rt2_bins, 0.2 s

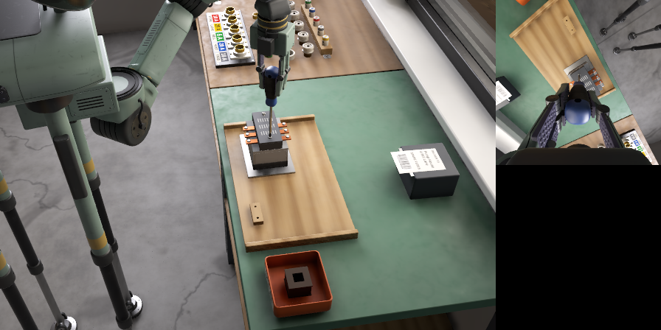R 571 -106 271, 1 0 -100, -75 66 -1, 31. Base. Camera 220 -1094 1012, 20 69 -69, 96 -30 -1

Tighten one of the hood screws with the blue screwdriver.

0 127 127 127 127 129 40 209 128 128 128
